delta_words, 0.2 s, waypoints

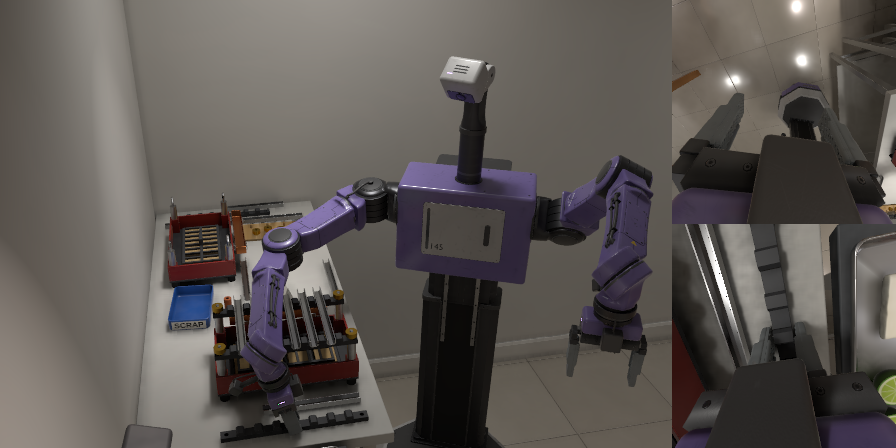R -104 1077 1131, 25 97 5, 19 0 -98, 28. L 470 813 976, 0 100 0, -96 0 27, 94. Base. Camera 1975, 0 46 89, 100 1 0

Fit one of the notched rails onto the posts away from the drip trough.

R right 0 tipaway 0 close 28 L right 0 B500500500
